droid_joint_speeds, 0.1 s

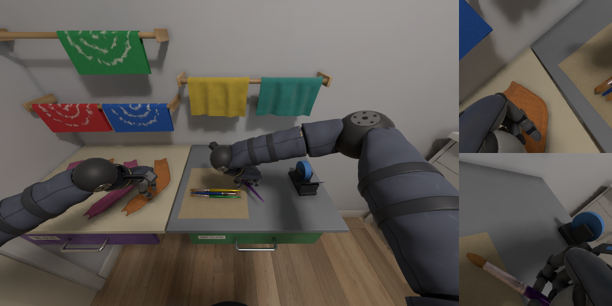R joints 102 9 -115 95 -102 96 -37, 526 -64 840, 0 0 -100, 52 -86 0, 2, tips 18 34 106, 19 58 108, 7 44 65, -10 42 57, -22 41 52. L joints 46 68 -45 132 51 -81 55, 467 271 878, 0 0 -100, -100 0 0, 7, tips 15 -31 124, 15 -63 126, 6 -43 74, -10 -40 66, -21 -39 59. Torso joints 593. Base. Head 0 39. Camera 136 0 1316, 78 0 -63, 0 -100 0

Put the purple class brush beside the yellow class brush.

[0.05, -0.05, 0.00, 0.11, -0.22, -0.22, -0.43, 1.00, 0.000, 0.000, 0.000, 0.000, 0.000, 0.000, 0.000, 0.000, 0.000, 0.000, 0.000, 0.000, 0.000, 0.000, 0.000, 0.00, 0.01, 0.00, 0.00, 0.00, 0.01, 0.00, 0.93, 0.000, 0.000, 0.000, 0.000, 0.000, 0.000, 0.000, 0.000, 0.000, 0.000, 0.000, 0.000, 0.000, 0.000, 0.000, 0.000, 0.000, 0.000, 0.00, 0.00, 0.00]
